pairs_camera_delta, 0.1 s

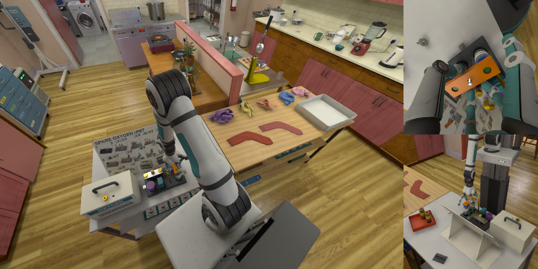R -176 194 961, 1 64 77, -92 31 -24, 46, tips 0 -32 147, 91 -29 145, 18 25 146, -18 25 146, -91 -29 144. Base. Camera 1018, 0 -64 -77

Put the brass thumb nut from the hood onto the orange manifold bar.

position x=+1 y=-2 z=-3 grip=+2 index index_x=+14 index_y=-5 index_z=-9 middle middle_x=+1 middle_y=+1 middle_z=+1 ring ring_x=-1 ring_y=+1 ring_z=+0 little little_x=-15 little_y=-5 little_z=-9
